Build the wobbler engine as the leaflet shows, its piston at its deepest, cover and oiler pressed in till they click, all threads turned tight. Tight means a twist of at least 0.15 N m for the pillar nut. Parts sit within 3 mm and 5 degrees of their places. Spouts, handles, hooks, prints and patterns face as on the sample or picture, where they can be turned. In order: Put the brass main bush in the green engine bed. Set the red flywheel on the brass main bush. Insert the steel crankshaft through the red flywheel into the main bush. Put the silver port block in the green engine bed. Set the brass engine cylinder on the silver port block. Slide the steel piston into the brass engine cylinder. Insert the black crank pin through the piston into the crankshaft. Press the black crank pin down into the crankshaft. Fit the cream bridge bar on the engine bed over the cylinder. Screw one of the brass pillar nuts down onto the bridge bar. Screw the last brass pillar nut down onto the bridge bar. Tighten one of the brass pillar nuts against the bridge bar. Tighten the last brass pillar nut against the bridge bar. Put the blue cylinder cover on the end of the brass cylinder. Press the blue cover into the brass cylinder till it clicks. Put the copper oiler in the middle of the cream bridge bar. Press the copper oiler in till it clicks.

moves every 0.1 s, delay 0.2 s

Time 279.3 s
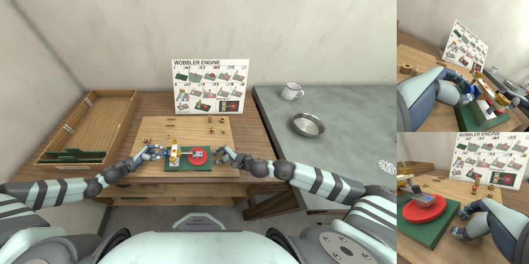C553 R520643321428569500499498600025t512520605i520558605m505557605r492534556e619598265 L460633319599512501502499400017t512476604i520446606m505446605r492464547e378581260 E500553

L500499500
Rm500503501
L501499500
Rm499503501 L501500501
L501500501
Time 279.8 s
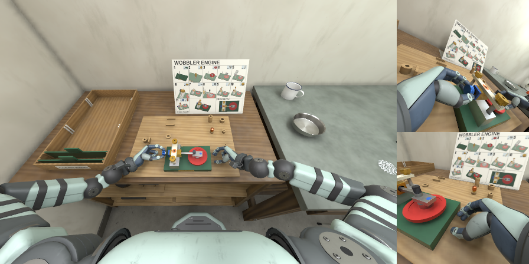C553 R520643321428570500499498600026t512520605i520558605m506558605r492534556e619598265 L460632319599512501502499400017t512476604i520446606m505446605r492464547e378581261 E500553

hold
hold
L503500497501497501500
L505501495501495502500
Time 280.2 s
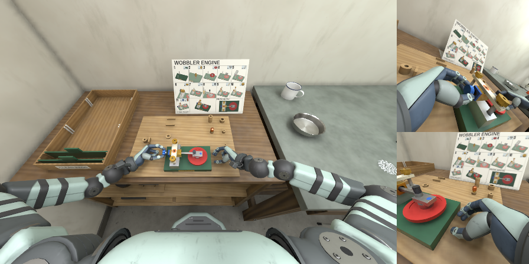C553 R520642321428569500499498600026t512520605i520558605m505558605r492534556e619598265 L461633320599512501502499400017t512476604i520446606m505446605r492464547e379581261 E500553

Rm500504502 L503500496500496501500
hold
hold
hold
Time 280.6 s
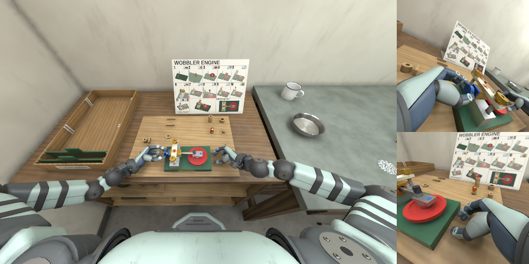C553 R520642321428569500499498600026t512520605i520558605m505558605r492534556e619598265 L462633319599514506507500400017t512476604i520446606m505446605r492464547e378582261 E500553

hold
Rm500504501 L501500499
hold
Lt502488497
L500500499
hold
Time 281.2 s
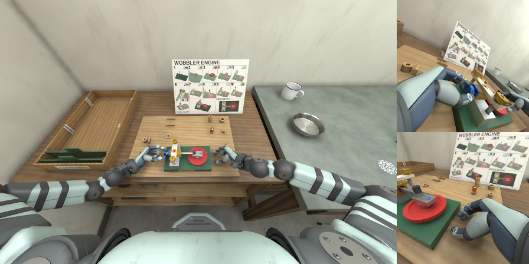C553 R520642321428569500499498600026t512520605i520558605m505558605r492534556e619598265 L462633319599514507507499400017t513476604i520446606m505446605r492464547e378582261 E500553

hold
L502500499
L504500499500499500500
L505500500
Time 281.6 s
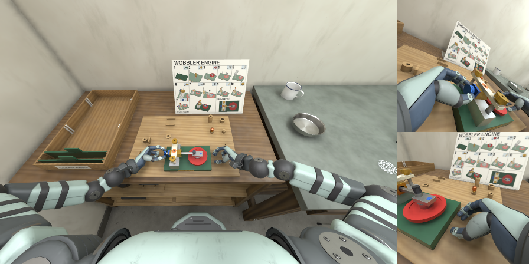C553 R520642321428569500499498600026t512520605i520558605m505558605r492534556e619598265 L462633319599514507507499400017t513476604i520446606m505446605r492464547e378582261 E500553

L504499500
L503499499
hold
hold
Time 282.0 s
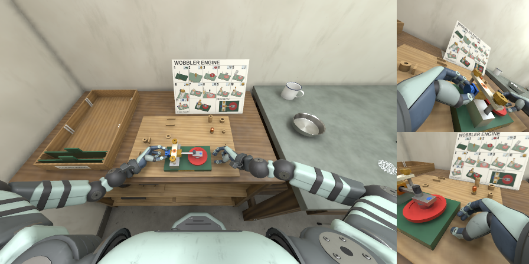C553 R520642321428570500499498600026t512520605i520558605m505558605r492534556e619598265 L464633319599514508508499400017t513476604i520446606m505446605r492464547e379582263 E500553

Rm501504502
Lt501491498i499506498m500504499
Lt500497500i500502500m500501500
Rm500504501 Lt500501500i500499500m500499500
hold
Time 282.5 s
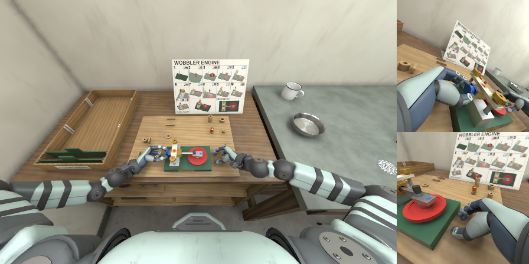C553 R520642321428570500499498600026t512520605i520558605m506559606r492534556e619598265 L464633319599514507508499400017t513476604i520446606m505446605r492464547e379582263 E500553

Rm499504501 Li500499500m500499500
Lt500501500i500499500m500499500
Lt500503500i500497500m500497500
Lt500507500i500493500m500493500r500501502
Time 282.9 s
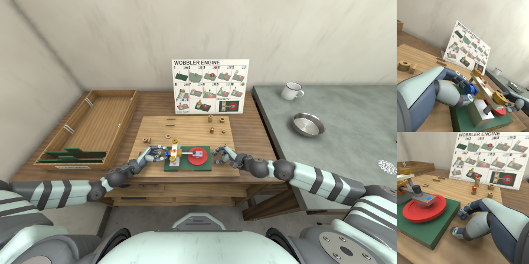C553 R520642321428570500499498600026t512520605i520558605m506559605r492534556e619598265 L464633319599514507508499400020t513478605i520445606m505445605r492464547e379582263 E500553

Li500492500m500493500r500502505
Lr500502505
Lr500501505
Lm500499500r500500504
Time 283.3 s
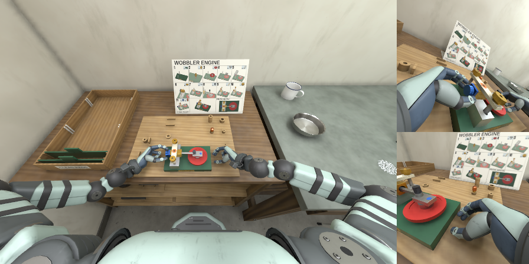C553 R520642321428569500499498600026t512520605i520558605m505559605r492534556e619598265 L464633319599514507508499400029t513482605i520440606m505440605r492465548e379582263 E500553

Rm499504501
Li499501500r500500502
hold
hold
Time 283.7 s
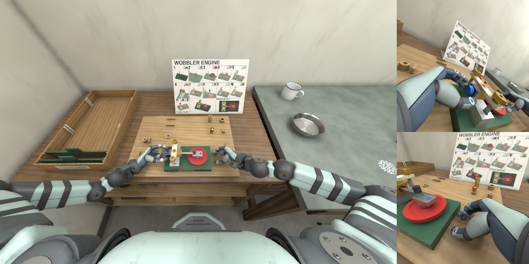C553 R520642321428569500499498600026t512520605i520558605m505559605r492534556e619598265 L464633319599514507508499400036t513485605i520436606m505437605r492466555e379582263 E500553

hold
Rm500503501 L498499499
L494498499
L489497498500498500500
L487498497501496500500
L490501497502493500500
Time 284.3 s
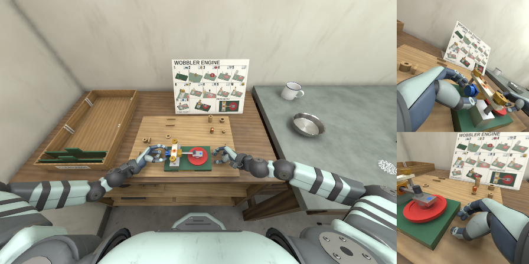C553 R520642321428569500498498600026t512520605i520558605m505559605r492534556e619598265 L463633319599514507508499400036t513485605i519437606m505437605r492466555e379582261 E500553

L494504498502492499500
L497503499501495499500
hold
hold
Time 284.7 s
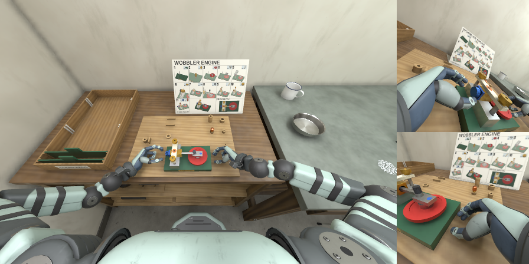C553 R520642321428569500499498600026t512520605i520558605m505559605r492534556e619598265 L458633318598513517517501401036t513485605i519437606m505437605r492466555e378583259 E500553

hold
Lt504498500i501496500m500499500
Lt525486498i501486499m500489502r500501506
Lt541468488i502463491m500468501r499493528
Rm500502501 Lt540452473i502455482m499450491r496459544
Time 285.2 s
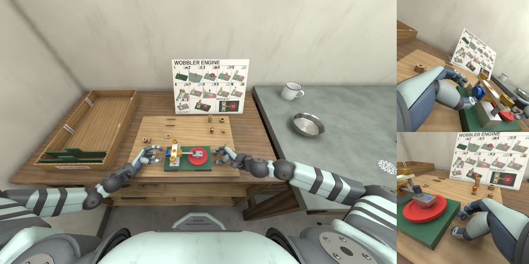C553 R520642321428569500499498600026t512520605i520558605m505559605r492534556e619598265 L458634318598513518518501402036t515484605i520435606m506436605r492466556e378583259 E500553

Lt517445463i501463481m498454484r494421527
Lt492454467m498467481r495423500
Lt488475481i500492493r497453484
Lt493493496i499500500m500495495
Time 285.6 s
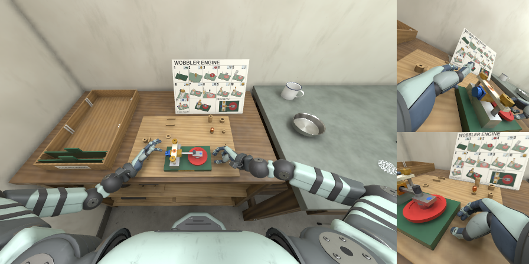C553 R520642321428569500499498600026t512520605i520558605m505559605r492534556e619598265 L458634318598513518518501402033t561431575i522387589m504383597r487411602e378583259 E500553

Lt499506505i495518514m499518512r500504502
Lt495518510i492546523m499561515r501536514
Lt485528509i494566517m501583486r504572499
Rm500503500 Lt475536501i498558505m502567462r505572468
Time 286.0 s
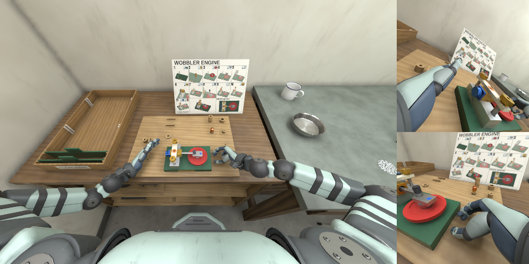C553 R520642321428569500499498600026t512520605i520558605m505559605r492534556e619598265 L458634318598513518518501402017t550419568i519393594m503385597r486388590e378583259 E500553

Lt475531494m503530460r505544456
Lt484520494i500513497
Lt492510497i500506498
Rm499502501 Lt497503499r500500497
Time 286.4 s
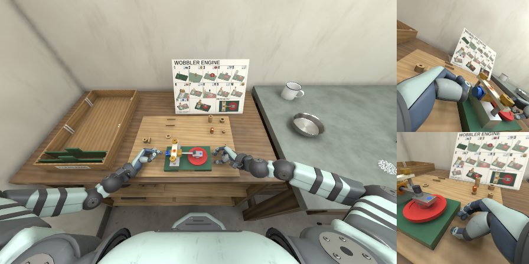C553 R520643321428570500498498600026t512520605i520558605m506559605r492534556e619598265 L458634318598513518518501402000t524456571i515457605m505463566r491466562e378583259 E500553

R500500500 L502500499t497502499i500501500
R499500500 L506500499
R497500500 L508500500
R496500500m500502502 L508499500501499500500
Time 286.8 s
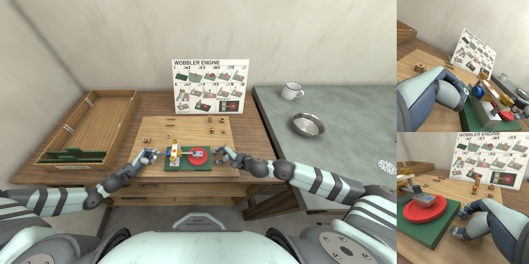C553 R520643321428570500499498600026t512520605i520558605m505559605r492534556e619598265 L459634318598513518518501402000t518462568i514460605m506463563r492466556e378583259 E500553

R496500499500499500500 L507499500
R496500499 L505500499
R496500499 L504499499
R497500499 L505499498
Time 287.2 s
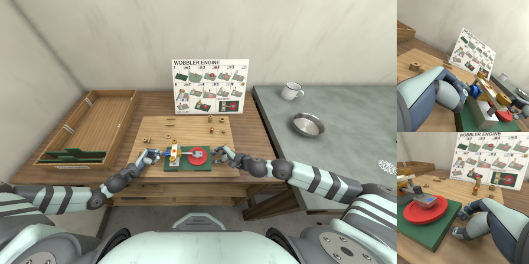C553 R519642321428570500498498600026t512520605i520558605m505559605r492534556e618598266 L462634319597513519518502402000t517463568i514459605m506463563r492466556e379585262 E500553

L507499498
Ri501501501m501502501 L509499498
L511500498
L513500497i500501500
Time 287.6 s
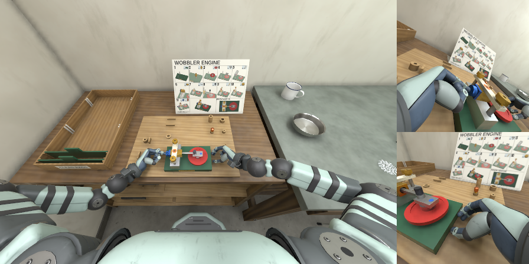C553 R519642321428570500499498600026t512520605i519558605m505559606r492534556e618599267 L463634319597512520519502402000t517463568i514459605m506463563r492466556e380585263 E500553

Rm500500499 L515500497
Ri502503501m500499499 L517500496
Ri502504501 L518500496
hold
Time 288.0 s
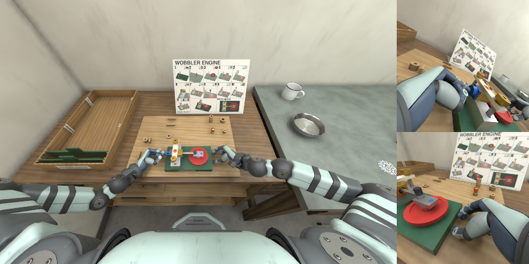C553 R520642321429570501499498600026t512520605i519556605m506560606r492534556e619598267 L464634319597512521521503402000t517463568i514460605m506463563r492466556e381586264 E500553

Ri502505502
hold
Ri503506502
Ri503506501
hold
Ri503507501 L516501496
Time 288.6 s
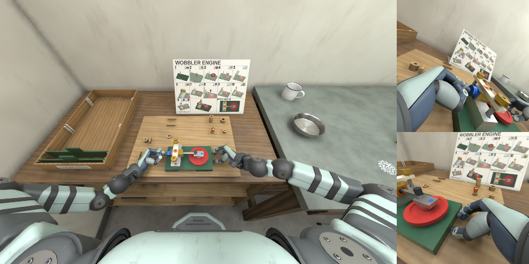C553 R520642321429570501499498600026t512520605i520557606m506559606r492534556e620598266 L464633319597512521521503402000t517463568i514460605m506463563r492466556e382586264 E500553

L514501496
L511500496
Ri502507501 L508500497
L505500497
Ri502507501m499499500 L502501497i500502499
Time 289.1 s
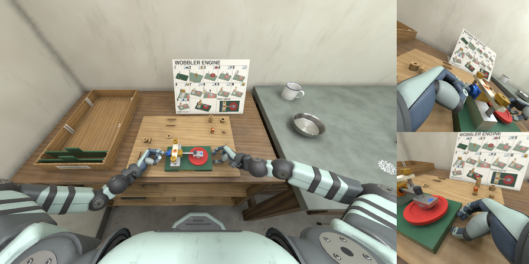C553 R520642321428570500499499600026t512520605i520558605m506559606r492534556e619598266 L463633318597512521520502402000t517463568i514459605m506463563r492466556e381585263 E500553

L499500498
Ri501507500m499498499 L497500498i501503499
L494500498i500501500
L491500499
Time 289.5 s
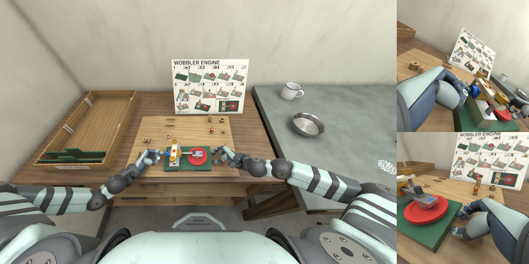C553 R519642321428570500498498600027t512520605i521558606m506560606r492534556e618599267 L462634318597512519519502402000t517463568i514459605m506463563r492466556e379585262 E500553

L493500499i500499500
Ri501504501 L497500499
Ri500503501
hold
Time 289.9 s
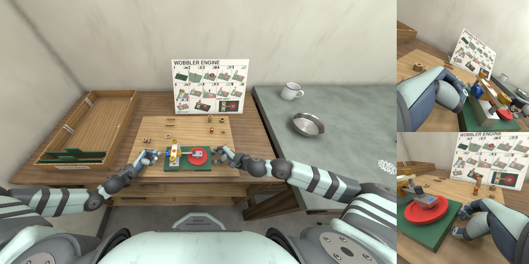C553 R518642321428570500498498600027t512520605i521561605m505559605r492534556e617599267 L459634318597513519518502402000t517463568i515461604m506463563r492466556e378584260 E500553

Ri500502501
Rm500501501 Li500499501
L498499499
R501497498i501502500 L493498499500501502500
R504494499t500498500i501503500m500502500 L487497500500503504500i499499500
R509488501501498497500t500496500i500503500m500504500 L484493502500507508500
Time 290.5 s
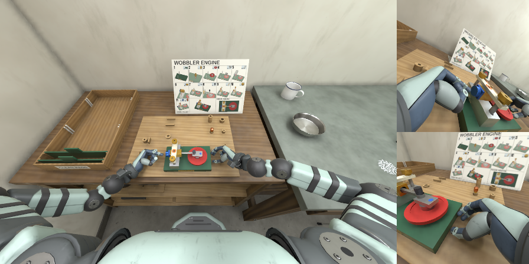C553 R518642321428570500498498600027t512520605i520560606m505558605r492534556e617599267 L459634318597513519518502402000t517463568i515461604m506463562r492466556e378584259 E500553

R513483505502496494500i499501500 L484490504501511513500
R510482512503492491500i499499500m500502500 L486487506501512516500
R505484519504490488500 L487486508501512516500
R501484524505489487500 L487485509500512516500
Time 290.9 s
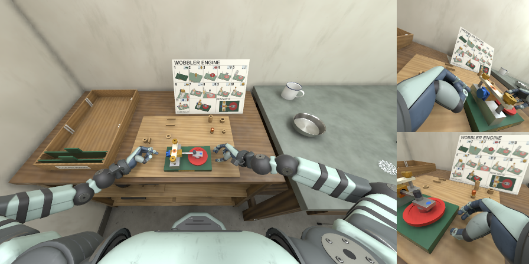C553 R522638322431573499495497600033t512517605i520563606m505562606r492534556e620594266 L453631319597524509509504400000t517463568i515460604m506463562r492466556e375579248 E500553

R498486527505488487500 L486485510500512517500
R497488528505488487500e481494530 L487484509500512517500
R496489528505488486500e478495531 L488483509501513516500
R495490527505488486500e478490530 L487481510501512515500
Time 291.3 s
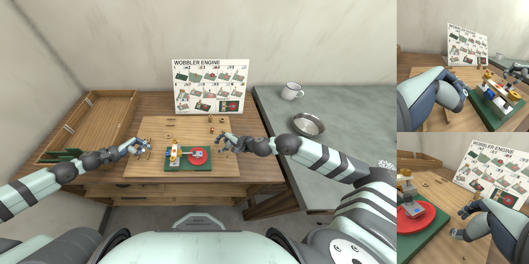C553 R523632332446584494478493597034t512516605i520562606m505562606r492534556e615589276 L447626323588546494490505401000t517463568i515460604m506463562r492466556e374579240 E500553

R495491528505488487500e476487529 L486481510500511515500
R494493528505488487500e475488527 L489485508500509512500
R494494527505489487500e472489526 L493489505500506508500
R494496525505489487500 L497494502
